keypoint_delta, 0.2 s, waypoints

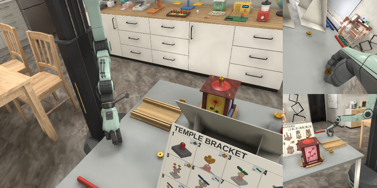R -208 804 726, 0 100 0, 8 0 -100, 21, tips 20 35 149, 31 75 150, 8 77 150, -13 48 79. Base. Camera 824, -7 60 80, 99 11 0

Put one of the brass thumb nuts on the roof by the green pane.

R500500501501500482498500515t501507498i499493499m500497499r500500499
